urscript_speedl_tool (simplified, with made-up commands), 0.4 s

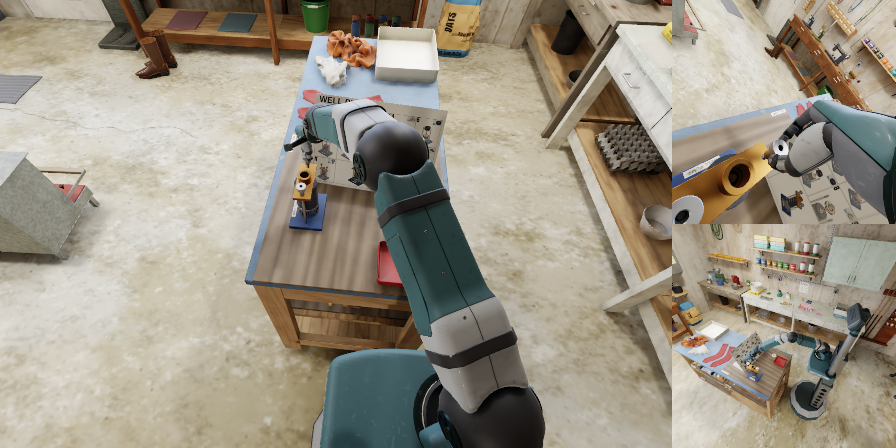R -88 702 720, 0 100 0, -35 0 94, 11, tips 15 29 124, 15 66 125, 6 45 63. Base. Head 6 56. Camera 925, 0 83 56, 100 0 0

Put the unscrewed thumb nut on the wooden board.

speedl(in_tool([0.000, 0.000, -0.010, 0.00, 0.00, 0.00]), a=5)
rq_move(255)
set_thumb([0.000, 0.000, 0.000])
set_index([0.000, 0.000, 0.000])
set_middle([0.000, 0.000, 0.000])
set_base([0.000, 0.000, 0.000])
set_head([0.00, 0.00])
